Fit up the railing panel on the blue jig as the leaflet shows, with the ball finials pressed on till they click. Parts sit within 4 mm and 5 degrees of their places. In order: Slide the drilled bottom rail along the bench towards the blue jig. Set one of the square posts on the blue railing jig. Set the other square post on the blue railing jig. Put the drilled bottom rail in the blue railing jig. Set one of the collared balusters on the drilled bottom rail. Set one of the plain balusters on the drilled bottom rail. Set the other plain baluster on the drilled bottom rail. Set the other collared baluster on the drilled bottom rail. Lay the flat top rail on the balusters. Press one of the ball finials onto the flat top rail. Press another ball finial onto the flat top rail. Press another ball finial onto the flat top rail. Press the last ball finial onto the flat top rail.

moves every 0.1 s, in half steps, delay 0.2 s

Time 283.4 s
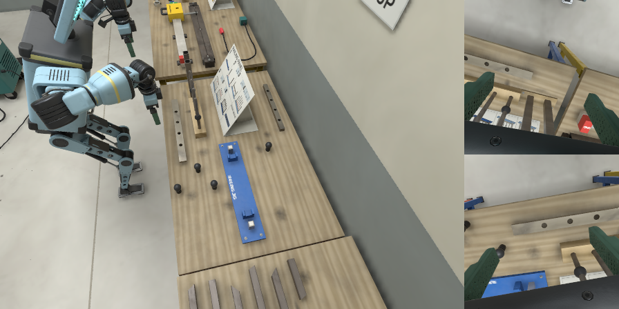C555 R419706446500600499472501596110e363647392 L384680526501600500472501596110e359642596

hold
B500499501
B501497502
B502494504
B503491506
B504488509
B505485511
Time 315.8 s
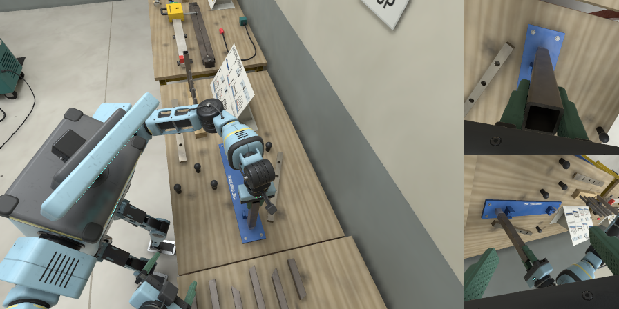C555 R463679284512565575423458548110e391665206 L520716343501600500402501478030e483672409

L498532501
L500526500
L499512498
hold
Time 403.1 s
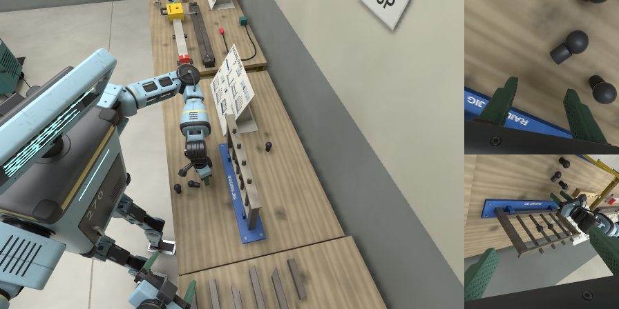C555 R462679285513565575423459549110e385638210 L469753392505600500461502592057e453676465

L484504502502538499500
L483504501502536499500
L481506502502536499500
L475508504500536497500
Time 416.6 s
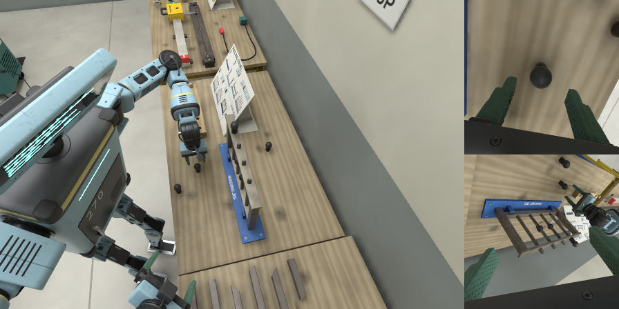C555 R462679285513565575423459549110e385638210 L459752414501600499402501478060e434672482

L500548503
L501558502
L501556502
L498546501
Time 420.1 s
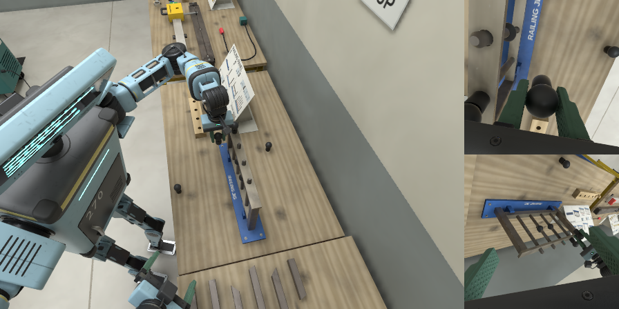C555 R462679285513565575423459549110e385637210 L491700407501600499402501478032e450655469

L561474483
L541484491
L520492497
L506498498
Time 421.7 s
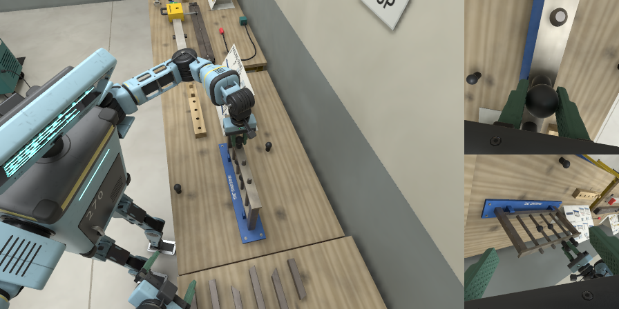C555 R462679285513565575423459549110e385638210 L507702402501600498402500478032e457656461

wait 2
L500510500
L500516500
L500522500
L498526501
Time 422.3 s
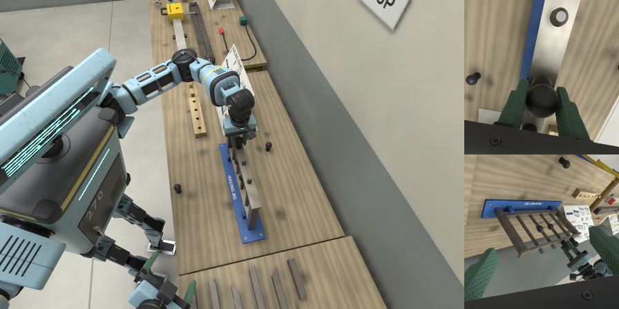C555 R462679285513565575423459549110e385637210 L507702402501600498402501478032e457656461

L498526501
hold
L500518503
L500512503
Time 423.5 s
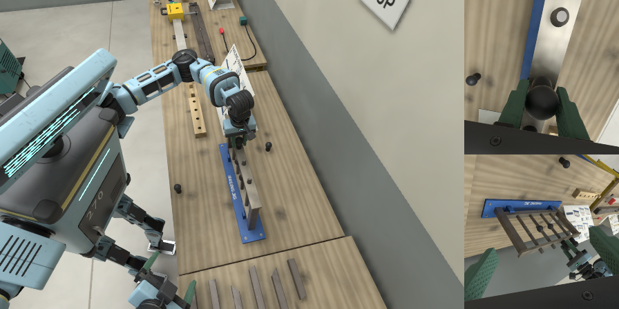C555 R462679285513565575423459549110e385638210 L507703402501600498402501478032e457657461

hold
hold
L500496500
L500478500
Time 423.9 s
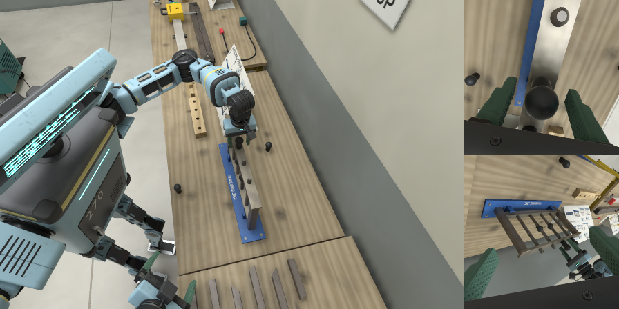C555 R462679285513565575423459549110e385638210 L507703402500600498402500478060e457656461

L496458501
L483442508
L464440515503498500500
L436460525506492501500
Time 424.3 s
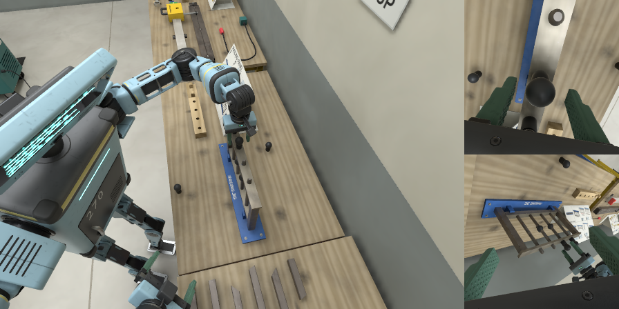C555 R463679285513565575423459549110e385638210 L505695403500600498402500478060e457654461

L412490533508488504500e459494545
L404522529508488504500e456504547
L405546518508486504500
L414568503508484507500
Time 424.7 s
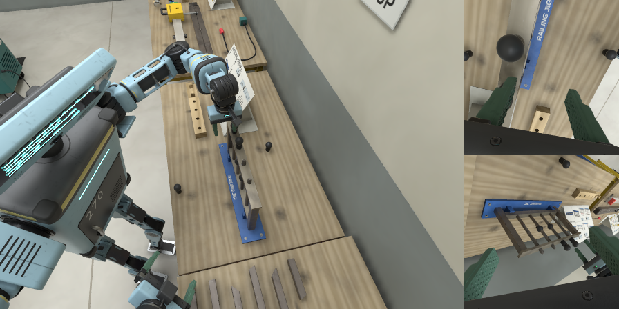C555 R462679285513565575423459549110e385637210 L488691408500600503404500471060e448652470

L423578492508484507500
L431584480509486505500
L439584474508486504500
L443586466508488504500
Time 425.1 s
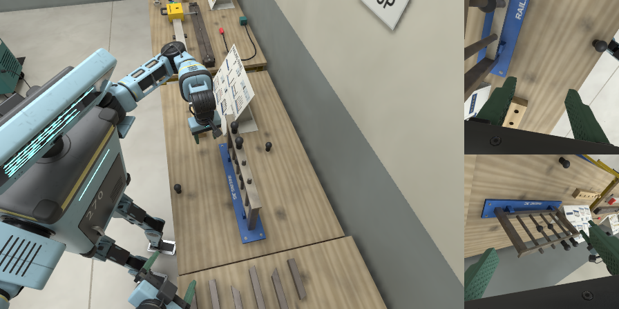C555 R462679285513565575423459549110e385638210 L471708407495599509408499460060e446658473

L445586462506488505500e534524469
L447586458505488504500
L449584456504490502500
L447582455504492502500
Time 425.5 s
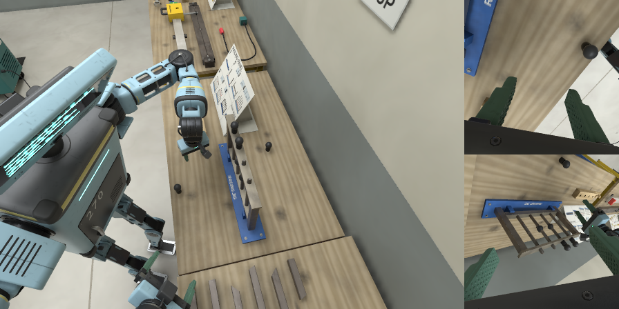C555 R462679285513565575423459549110e385637210 L459726399492599514412499452060e453664466

L444580454504494502500
L443574456503494500500
L445566459503496500500e529546442
L457550470e519534455
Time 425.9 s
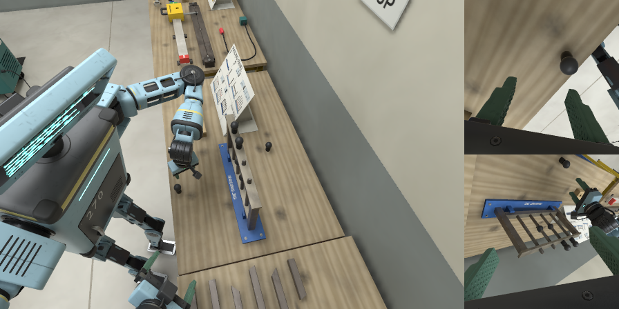C555 R462679285513565575423459549110e385638210 L447744389490598517415500447060e461675454

L471536482e509526473
L484520492
hold
hold
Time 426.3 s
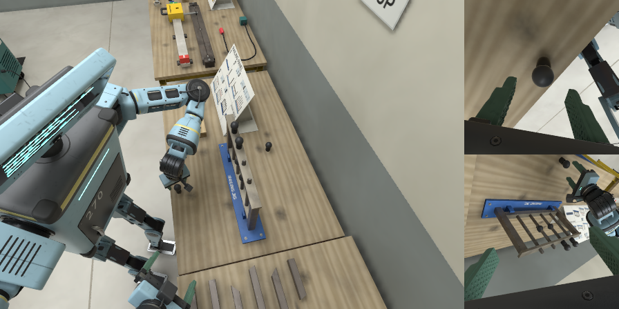C555 R462679285513565575423458549110e385637210 L440753384489598517415500447060e464681447

hold
hold
hold
L498518504
L496538508
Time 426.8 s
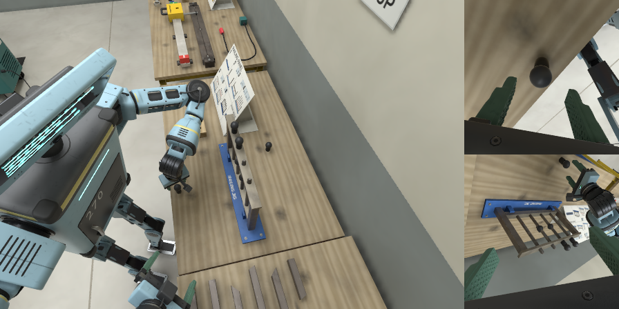C555 R462679285513565575423459549110e385637210 L440752384489598517415500447060e464681447

L494552512
L494558512
L495550509
L496538505
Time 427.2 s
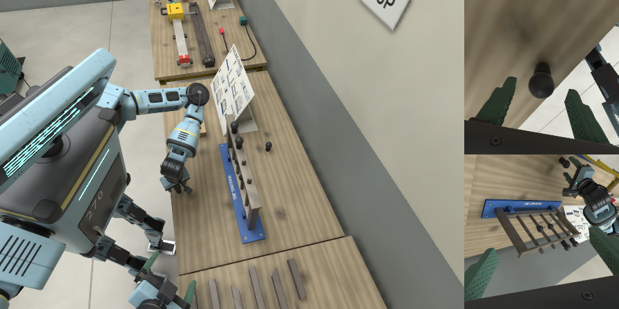C555 R462679285513565575423459549110e385637210 L439764387489598518415500447060e462687448

L497520502
L498506501
hold
hold
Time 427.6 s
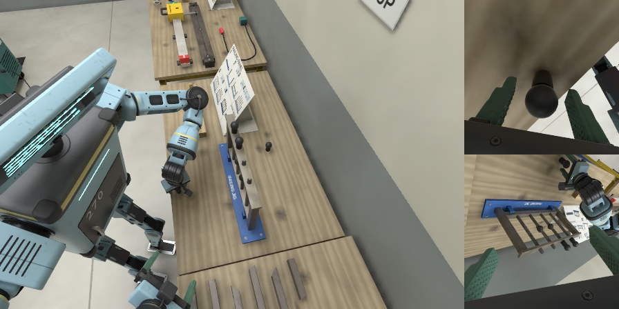C555 R462679285513565575423459549110e385637210 L438768387489598517415500447060e461689448

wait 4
L502500499500500500460
L500500500500500500460
L500500500500500500460
L500500500500500500462
hold
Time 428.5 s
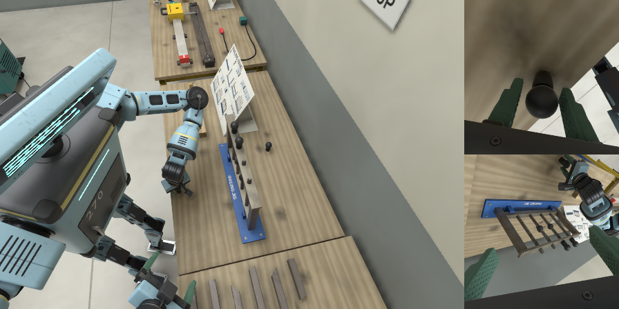C555 R462679285513565575423459549110e385637210 L438768387489598517415500447033e461689448

hold
L502490499
L504476499
L522462498e508470507
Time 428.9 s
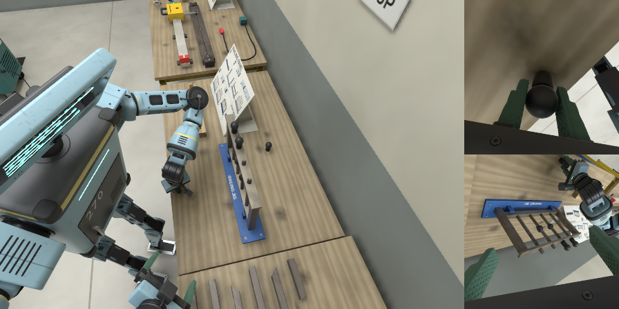C555 R462679285513565575423459549110e385637210 L439766387490598517415500447032e461689448

L546456497500502500500e509460505
L569450495500504500500e509456505
L581446493500504500500e510456503
L585442492500504500500e510456500
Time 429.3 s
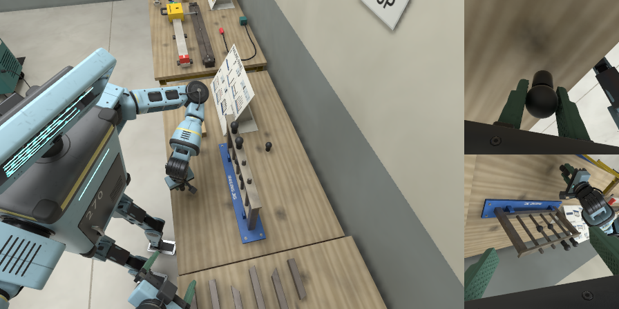C555 R462679285513565575423459549110e385637210 L448758386490598517415500448032e463681449

L586440494500506500500e509458498
L586438494500508500500e508460494
L584436493500508500500e508462491
L579430494502508499500e509460488
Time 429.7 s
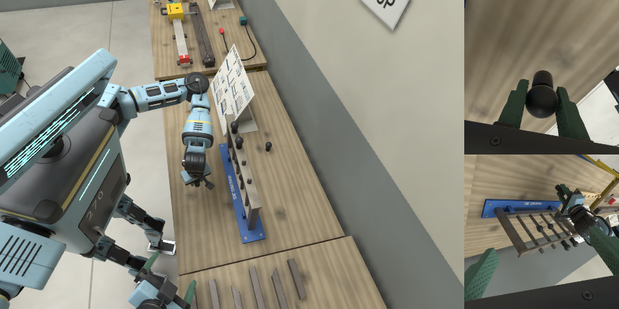C555 R462679285513565575423459549110e385638210 L469743385490598517412500452032e465672449

L573426496502510499500
L569420497499512498500
L560414499500514500500
L548408500502516499500
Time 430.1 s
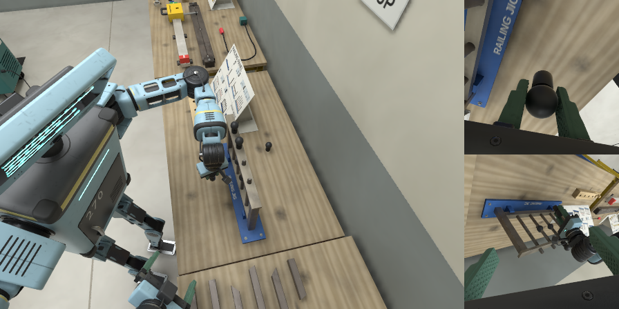C555 R462679285513565575423459549110e385637210 L485726384492598518408500460032e466663447

L538404501502518499500
L540402502500518500500
L547408502500518500500e502450483
L559420497500514500500e502440470
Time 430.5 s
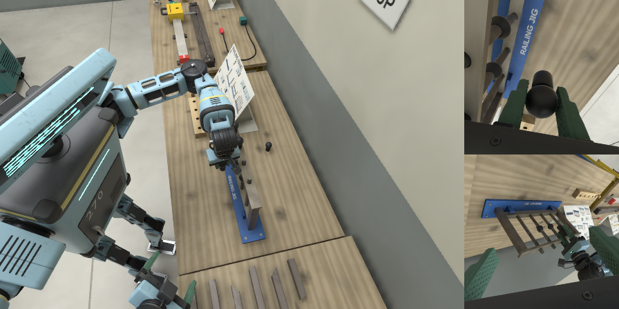C555 R462679285513565575423459549110e385637210 L493707384495598519404500471032e467654445

L571438493502508499500e507452459
L569452492500506497500e509470460
L552480495e510492470
L533490497
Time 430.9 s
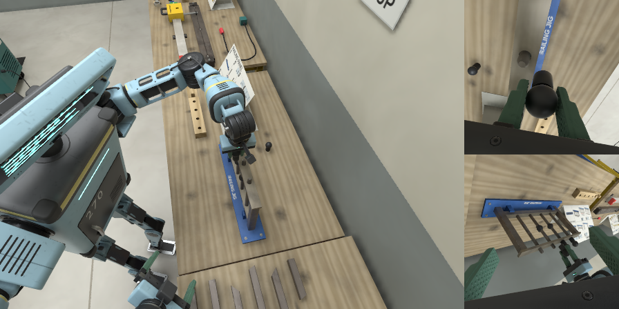C555 R462679285513565575423458549110e386638210 L507693383496598519402500479032e468645437

L514494499
hold
hold
hold
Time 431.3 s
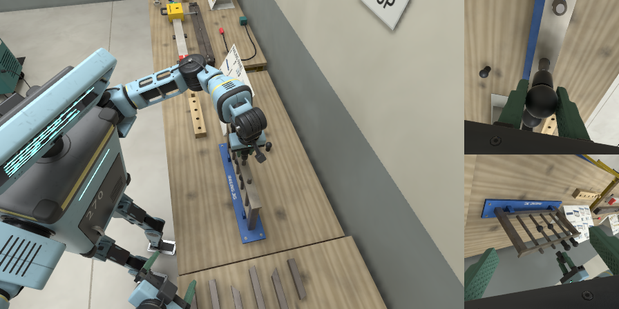C555 R462679285513565575423459549110e385638210 L511691383497598520402501479032e469644434

L500514500
L498528501502500499500
L498530501
L500522500
L500522500
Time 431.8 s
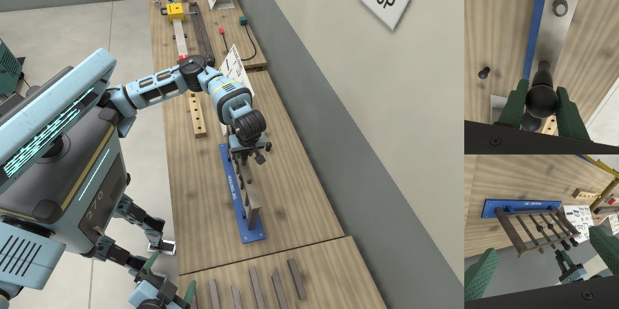C555 R462679285513565575423459549110e385638210 L511695383497598520402502479032e469646435

L500522500
L500522500
L502520499
hold
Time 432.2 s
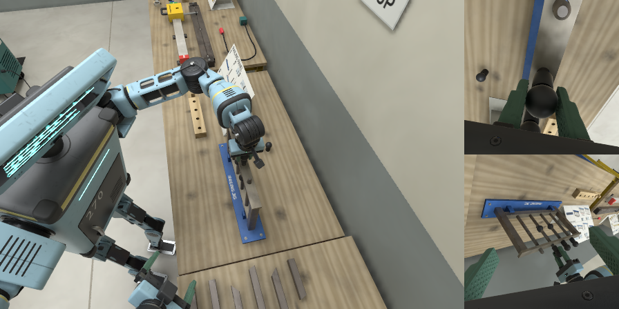C555 R462679285513565575423459549110e385638210 L511701383497598520402502479032e469649435

L499504498
hold
hold
L500510500
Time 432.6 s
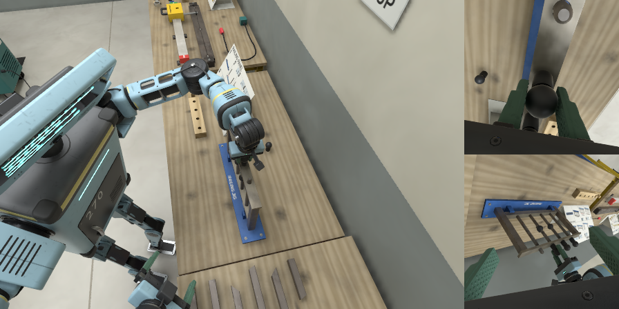C555 R462679285513565575423459549110e385637210 L511702383497598520402502479032e470649435

L500514503
L500520503
L500526503
L500526503
hold
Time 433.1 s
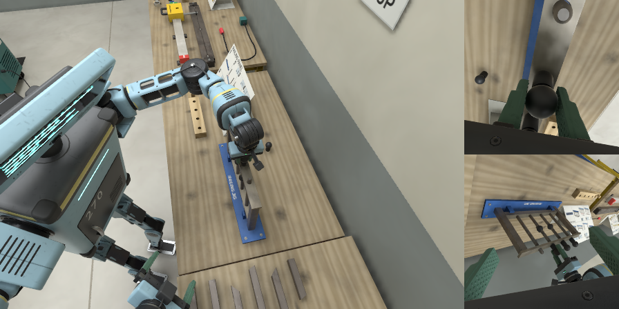C555 R462679285513565575423459549110e385637210 L511702383498598520402503479033e470649436

L498516501
L500510500
L500504500
L500500500
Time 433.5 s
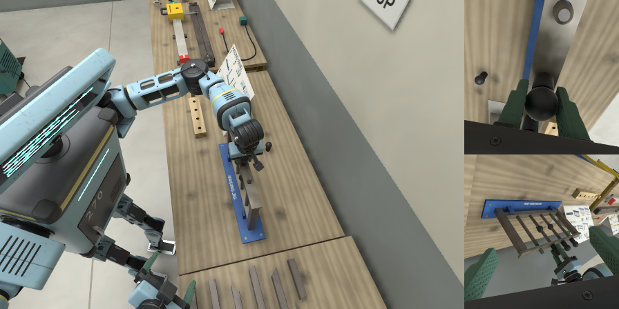C555 R462679285513565575423458549110e386638210 L511703383498598520402502479032e470650435

L497498500
hold
hold
L500498500
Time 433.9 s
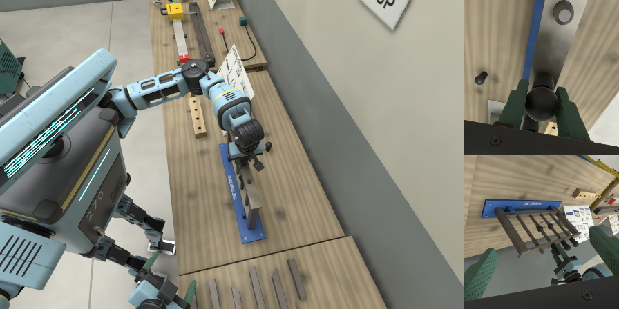C555 R463679285513565575423459549110e385638210 L511703383498598520402502479032e470650436

L500498500500500500528
hold
hold
hold
L500500500
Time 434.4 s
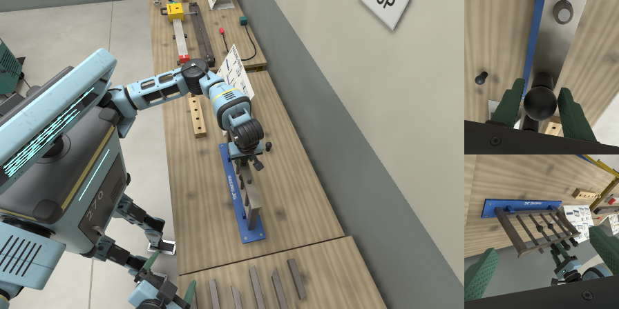C555 R462679285513565575423459549110e385637210 L511702383498598520402503479056e470649436

L501482494
L501460494
L494454512498494501500
L488456537498488501500e485474529
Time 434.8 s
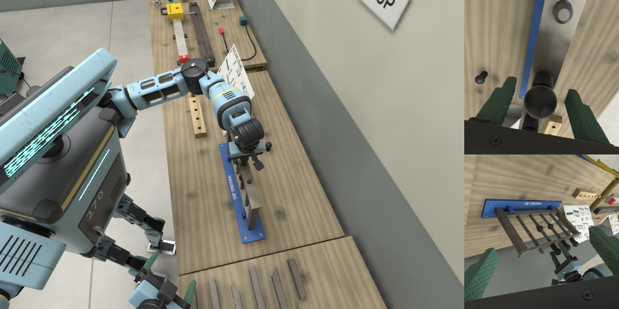C555 R463679285513565575423459549110e385637210 L511698382498598520402502479060e469648435

L483456559501480502500e473460544
L480456569501470502500e468462550
L482464555498464501500e472472542
L487480535500466503500e482476522
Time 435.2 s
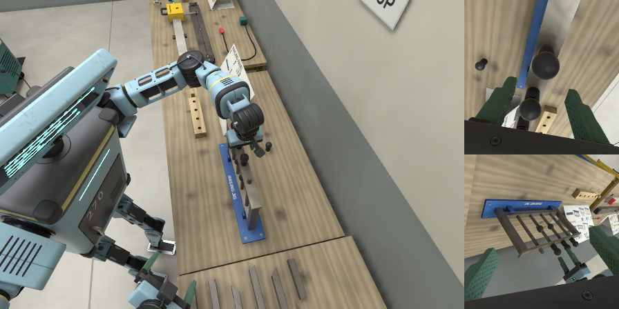C555 R462679285513565575423459549110e385637210 L508689392495598520405502467060e464640444

L494484522501476502500
L498486517500484500500
L499492511
L499498506500498500500
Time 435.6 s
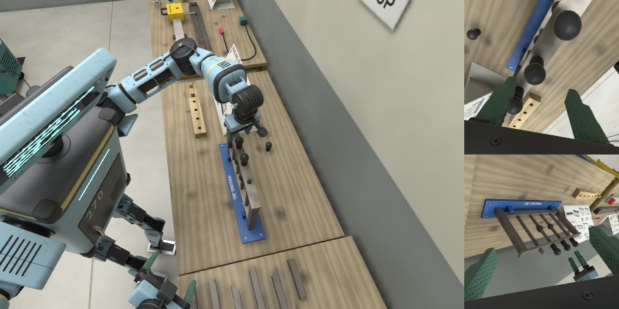C555 R462679285513565575423459549110e385638210 L506685399490598517415501448060e461637448

L500500500
hold
hold
hold
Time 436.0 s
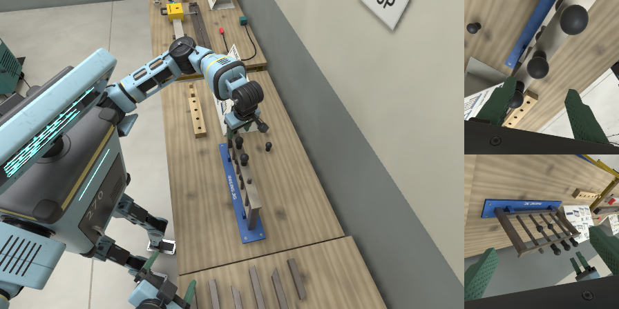C555 R462679285513565575423459549110e385638210 L506684400490598517416501446060e461637448

B500502498
B501507493
B502514486
B503521479
